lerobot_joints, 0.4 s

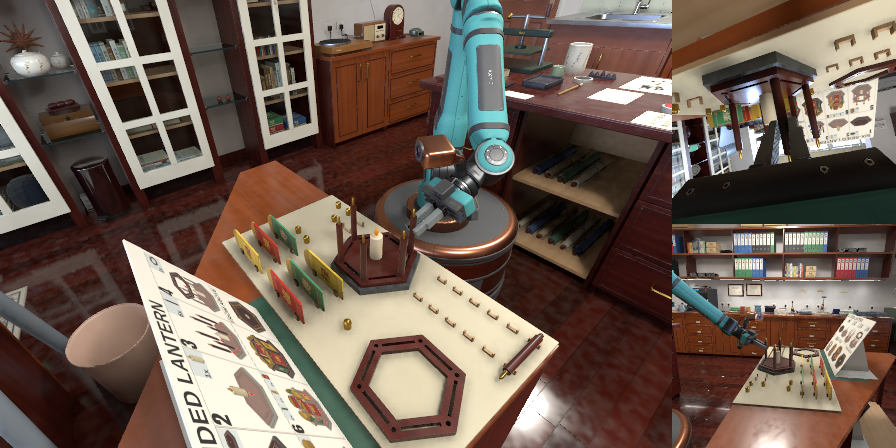R joints -34 -1 132 -92 47 123, 652 200 101, 85 -31 -43, 34 94 -1, 14. Base. Camera 1198 474 546, -59 -55 -58, -65 76 -5
{"j1.pos": -33.9, "j2.pos": -0.8, "j3.pos": 131.7, "j4.pos": -91.7, "j5.pos": 46.8, "j6.pos": 122.9, "grip.pos": 13, "forward.pos": 0.0, "left.pos": 0.0, "turn_left.pos": 0.0}

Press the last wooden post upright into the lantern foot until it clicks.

{"j1.pos": -34.9, "j2.pos": -1.7, "j3.pos": 132.0, "j4.pos": -91.0, "j5.pos": 47.8, "j6.pos": 122.4, "grip.pos": 25, "forward.pos": 0.0, "left.pos": 0.0, "turn_left.pos": 0.0}
